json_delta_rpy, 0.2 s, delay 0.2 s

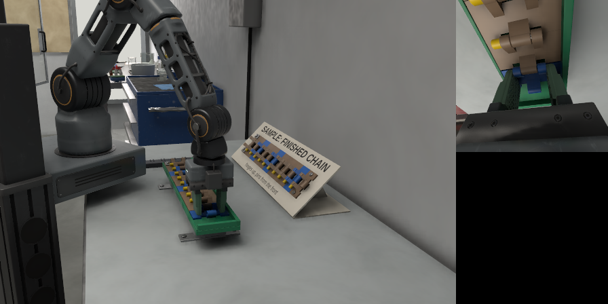R 90 -414 69, 0 0 -100, 82 -57 0, 42. Base. Camera -567 -982 459, 75 59 -29, 62 -78 2

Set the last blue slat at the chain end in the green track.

{"arm": {"grip": 0.60}}
